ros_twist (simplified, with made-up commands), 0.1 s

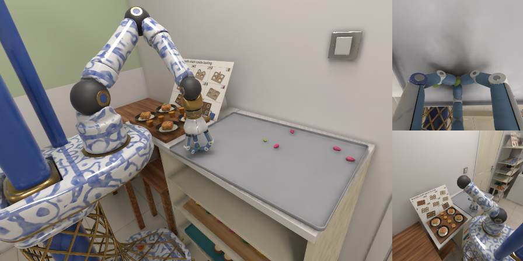R 340 -146 10, 1 0 -100, -48 -88 -1, 10, tips 0 -12 132, 12 7 132, -11 6 132. Base. Camera -90 -699 460, 55 70 -46, 75 -65 -11

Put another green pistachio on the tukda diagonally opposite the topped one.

twist: {linear: {x: -0.002, y: 0.020, z: 0.073}, angular: {x: 0.00, y: -0.01, z: 0.35}}
gripper: {position: 0.000}
thumb: {thumb_x: 0.000, thumb_y: 0.000, thumb_z: 0.000}
index: {index_x: 0.000, index_y: 0.000, index_z: 0.000}
middle: {middle_x: 0.000, middle_y: 0.000, middle_z: 0.000}
cmd_vel: {linear: {x: 0.000, y: 0.000}, angular: {z: 0.00}}
